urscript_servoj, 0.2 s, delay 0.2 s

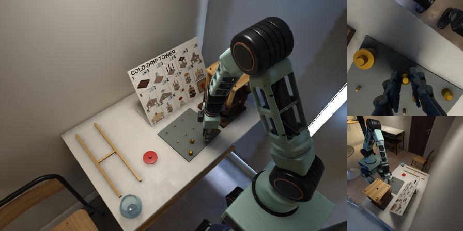R joints -8 31 -22 131 32 22 90, 378 -75 54, 1 0 -100, -75 66 -1, 18. Torso joints 400. Base. Camera 79 401 914, 45 -41 -80, -67 -75 1
servoj([-0.1341, 0.5442, -0.3878, 2.2924, 0.5552, 0.3842, 1.5670])
rq_move(221)
set_torso([0.400])
set_base([0.000, 0.000, 0.0000])

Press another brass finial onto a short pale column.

servoj([-0.2584, 0.4475, -0.5477, 2.1870, 0.4112, 0.6008, 1.7012])
rq_move(238)
set_base([0.000, 0.000, -0.0006])
